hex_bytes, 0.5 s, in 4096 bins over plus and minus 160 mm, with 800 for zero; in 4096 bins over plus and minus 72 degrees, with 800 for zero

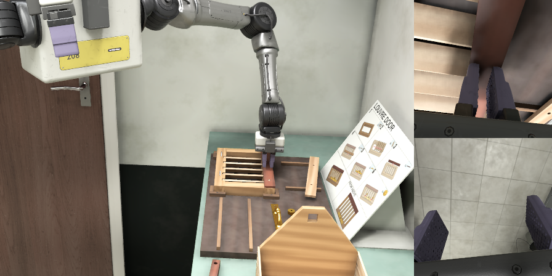R -243 210 879, 13 99 -7, 28 -10 -96, 94. L 224 765 1558, 0 100 0, 100 0 -5, 13. Base. Camera 840, 1 40 92, 100 -2 0

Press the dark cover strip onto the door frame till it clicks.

8008008008008008000007FE8036C7800800800DB1800800800
